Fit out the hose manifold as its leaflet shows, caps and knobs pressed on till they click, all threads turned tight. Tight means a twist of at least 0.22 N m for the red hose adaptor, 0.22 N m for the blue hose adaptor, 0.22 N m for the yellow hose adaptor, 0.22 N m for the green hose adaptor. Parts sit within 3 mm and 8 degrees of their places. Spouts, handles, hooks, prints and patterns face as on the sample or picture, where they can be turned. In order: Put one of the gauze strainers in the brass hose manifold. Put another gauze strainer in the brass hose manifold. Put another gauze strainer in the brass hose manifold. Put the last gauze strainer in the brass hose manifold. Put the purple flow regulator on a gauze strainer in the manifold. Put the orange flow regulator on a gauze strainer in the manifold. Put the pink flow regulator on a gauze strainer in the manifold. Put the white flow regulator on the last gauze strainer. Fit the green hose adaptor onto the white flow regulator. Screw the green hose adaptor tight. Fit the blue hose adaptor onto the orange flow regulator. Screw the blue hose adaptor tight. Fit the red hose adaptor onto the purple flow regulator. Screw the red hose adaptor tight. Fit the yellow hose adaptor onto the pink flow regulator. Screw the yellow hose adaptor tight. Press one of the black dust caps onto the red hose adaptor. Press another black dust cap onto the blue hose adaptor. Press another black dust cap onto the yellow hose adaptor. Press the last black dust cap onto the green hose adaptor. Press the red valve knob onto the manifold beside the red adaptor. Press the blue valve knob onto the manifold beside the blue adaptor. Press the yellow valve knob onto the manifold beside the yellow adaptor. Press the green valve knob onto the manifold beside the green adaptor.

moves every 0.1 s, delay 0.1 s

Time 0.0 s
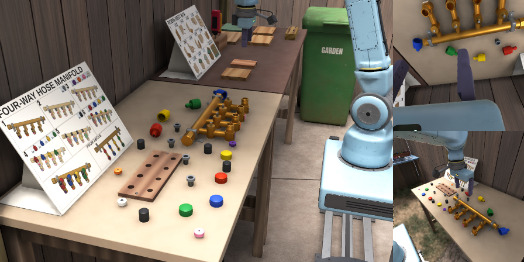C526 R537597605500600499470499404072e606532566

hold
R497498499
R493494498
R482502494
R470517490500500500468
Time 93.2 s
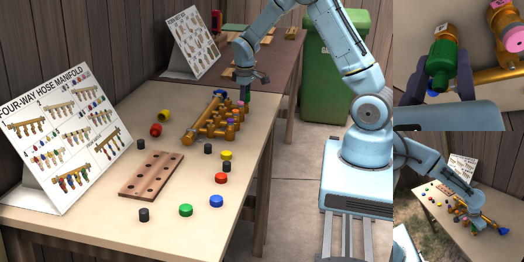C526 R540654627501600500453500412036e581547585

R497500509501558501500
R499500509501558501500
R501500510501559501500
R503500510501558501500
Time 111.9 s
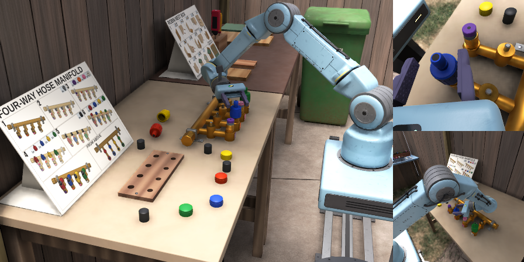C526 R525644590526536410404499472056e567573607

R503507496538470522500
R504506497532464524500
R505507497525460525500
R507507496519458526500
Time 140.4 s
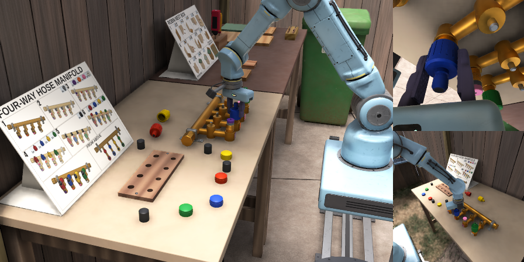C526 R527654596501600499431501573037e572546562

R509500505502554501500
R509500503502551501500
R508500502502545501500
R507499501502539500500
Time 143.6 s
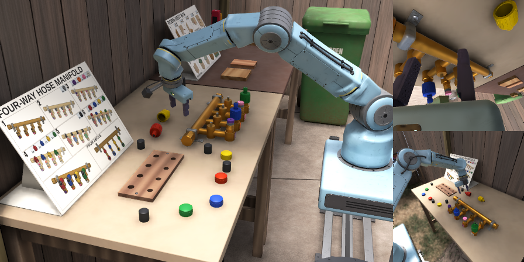C526 R476644585504595530427482567054e548570543

R456513484506466488500
R462517485506467487500
R473518489505473489500
R485516494503482492500
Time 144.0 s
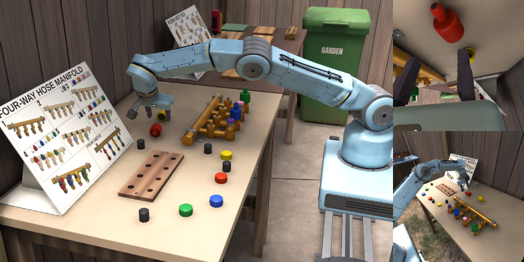C526 R458650578504592539403495522054e536590544

R494510497502490496500
hold
R500500499500499500500
hold
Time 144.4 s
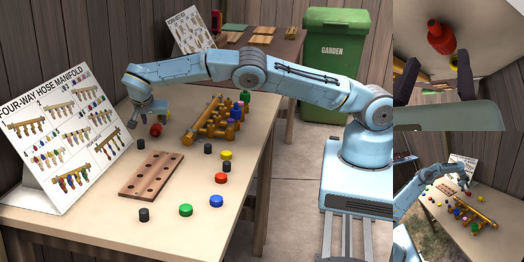C526 R456654577504591542400500509054e533597544

hold
R501502501500501500500
R501507504
R502512506500501500500
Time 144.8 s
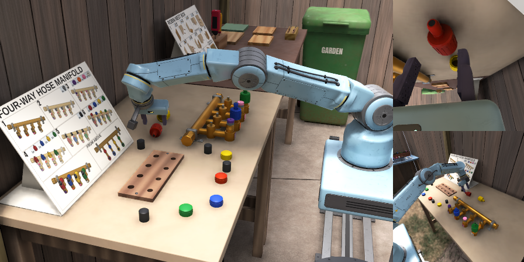C526 R456655578504591542400500510054e533597544

R503515507
R502516507
R502516507
R502514506
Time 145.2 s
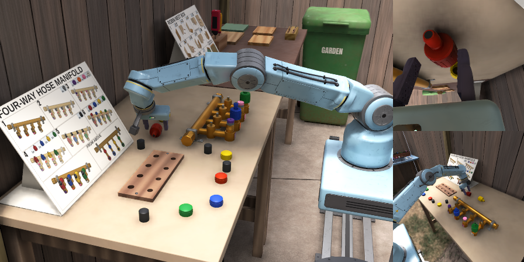C526 R457661581505591542401500510054e533599545

R502512505500500500477
R502508504
R502503502
hold
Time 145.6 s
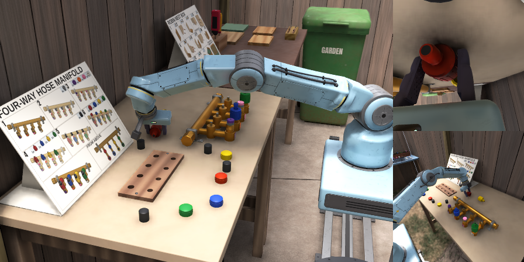C526 R457666583505591542401500510044e532600546

hold
R500499500
R500493500500499499500
R501485499500497497490
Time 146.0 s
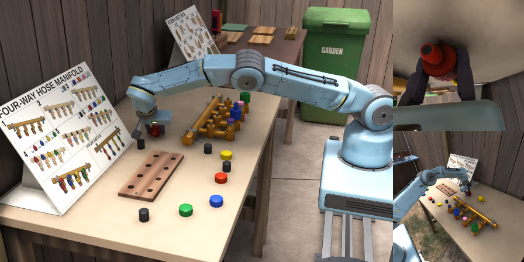C526 R458665583505591542401500510037e533599546

R503477498501489489500
R505472497501479481500
R511472495501474476500
R519475494500473474500
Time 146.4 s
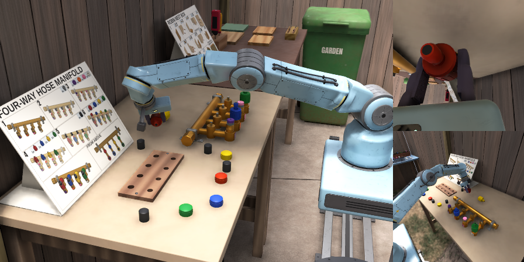C526 R459655582513588545403520488037e533599547

R525479493498473472500
R531483494497474471500
R537487493496474471500
R542490492494475471500
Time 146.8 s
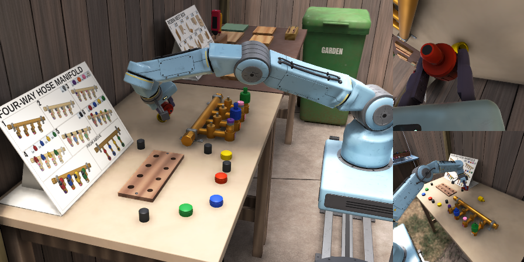C526 R471646579529581551431554451037e535593543

R546493492493475470500
R549495492492476470500
R551495492490477469500
R552495493489478469500
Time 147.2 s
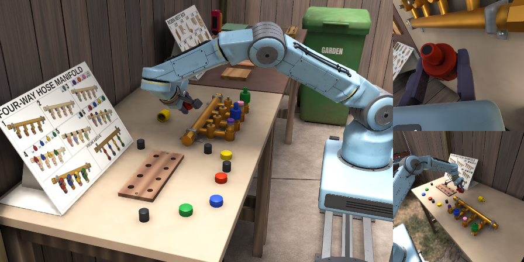C526 R489643576541573555475567430037e543578537

R552495494488479469500
R550494493487480468500
R547495494486482468500
R545498495485483468500
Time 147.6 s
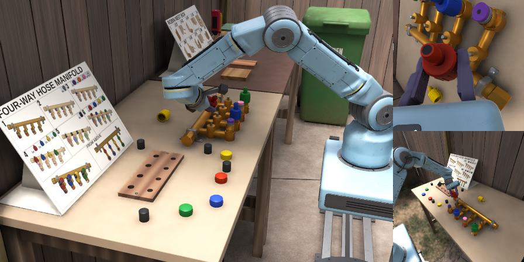C526 R513641573556559559535548419037e551567534

R539501496485485469500
R530505497486487472500
R517508498489491479500
R508507500493494487500
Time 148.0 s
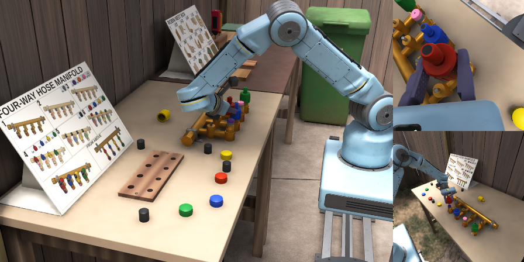C526 R527641572565546561563513423037e554563534

R503505500497497494500
hold
hold
hold
R499504501
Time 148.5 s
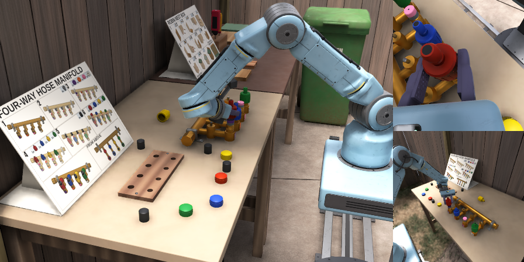C526 R530643572567542562568500426037e553565534

R499508501
R499510501
R500511500
R500511500
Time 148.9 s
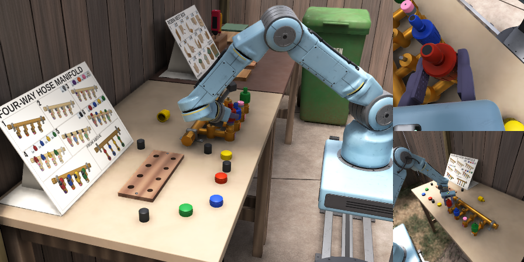C526 R529647572567542562568500426037e551567534

R500510500
R500510500
R500509500
hold
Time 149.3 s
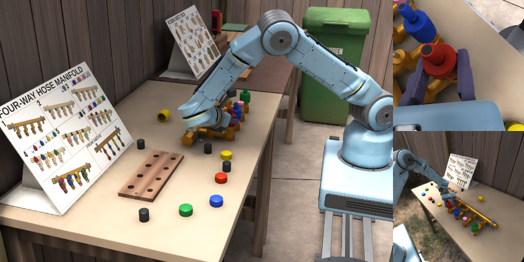C526 R529651572567542562568500426037e549570534

hold
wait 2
R500501500499500500519
hold
hold
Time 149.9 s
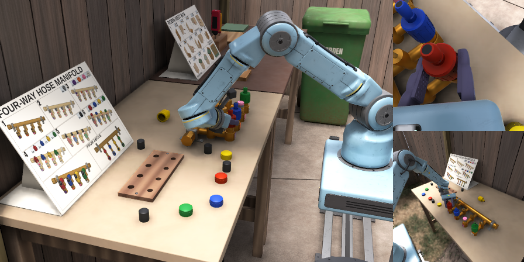C526 R530652572567542561568500426038e549570534

R499500500
hold
hold
R501500499499499502500
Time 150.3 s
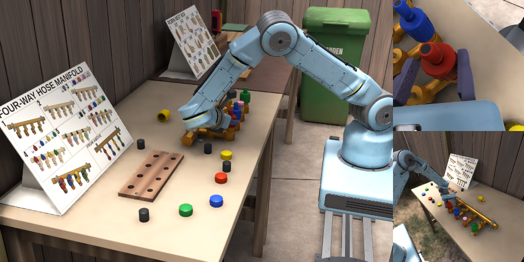C526 R530652572567542561568500426056e549570534

R503500496496498504500
R504500495489496510500
R503502498480491518500e529461532
R502501501474486521500e539454543
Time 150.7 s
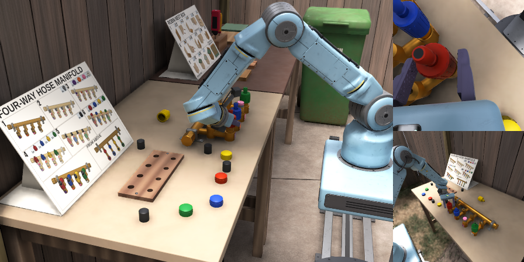C526 R531652571558556559572499430056e553565536

R501500502472480520500
R501500502472474517500
R501499504473471513500
R500499506475469509500
